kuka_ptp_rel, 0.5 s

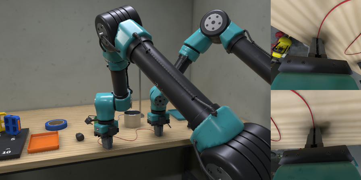R joints -17 51 110 -39 32 67, 602 -74 13, 0 -1 -100, -25 -97 0, 3. L joints -7 48 106 -36 35 51, 634 187 13, -1 0 -100, 21 -98 0, 3. Camera -209 638 458, 80 -57 -21, -58 -81 -1

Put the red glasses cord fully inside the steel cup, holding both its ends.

R: PTP_REL {A1 -2.58, A2 -9.48, A3 1.05, A4 8.78, A5 -1.22, A6 -8.62}
R: GRIP(0.0)
L: PTP_REL {A1 -1.91, A2 -8.13, A3 -3.24, A4 17.98, A5 4.72, A6 -23.47}
L: GRIP(0.0)
